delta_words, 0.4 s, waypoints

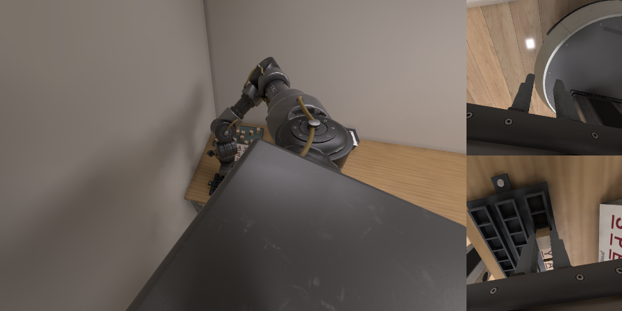R -27 678 393, 0 100 0, 21 0 98, 19. L -154 1092 -278, 0 100 -1, 53 0 85, 30. Base. Head -58 53. Camera 1571, 0 80 61, 100 0 0

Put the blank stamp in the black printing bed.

R down 6 close 10 L right 0 B500500500
